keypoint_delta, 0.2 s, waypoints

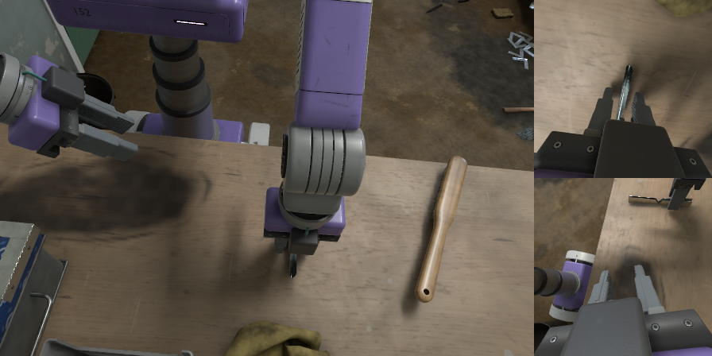R -164 405 294, 62 77 17, 27 0 -96, 34. L 71 522 198, 0 100 0, -100 0 5, 30. Camera 545, 5 86 51, 100 -6 0

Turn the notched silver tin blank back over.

R500500500500500500500500500 L500499500493501500507501500
